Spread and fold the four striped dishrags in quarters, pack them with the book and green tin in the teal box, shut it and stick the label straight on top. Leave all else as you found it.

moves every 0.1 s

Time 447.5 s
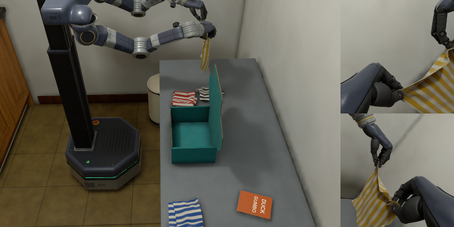C544 R545741644524591535546458578000t516544622i521558625m504557624r487555622l472557609e461745625 L544741689542590492411543517000t514461625i521449626m504450626r488453622l472452610e450749741

R502499500496493496500 L502500500
R503499501495491495500 L502501500500499499500
R503500501495490494500 L503501501500498499500
R502500501495490494500 L503500501
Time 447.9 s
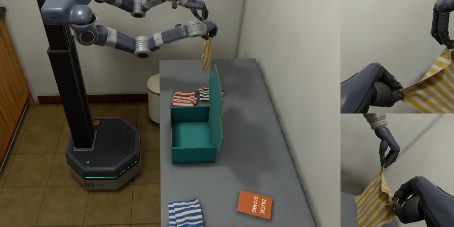C544 R547741645527591531532461586000t516544622i521558625m504557624r487555622l472557609e464742622 L545741690543590493411544515000t514461625i521449626m504450626r488453622l472452610e450750741

R502500500495490495500 L503500501500499499500
R503500500495489495500i499495498 L503500501500499498500
R503500501495490494500 L503501500500499499500
R503500501495490494500 L503501500500499499500
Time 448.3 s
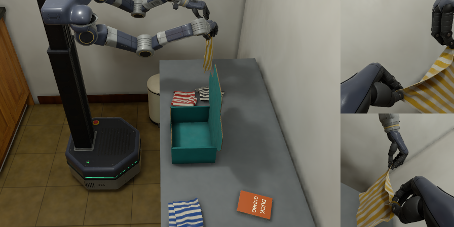C544 R549741645530591528514466593000t516544622i521558624m504557624r487555622l472557609e467738619 L547742690544589493412545514000t514461625i521449626m504450626r488453622l472452610e450750740

R502500501495490494500 L503500500500498499500
R502500500495490494500 L503501501500498499500
R503500500495490495500 L503501501500499499500
R502500501495490495500 L503501500500499499500
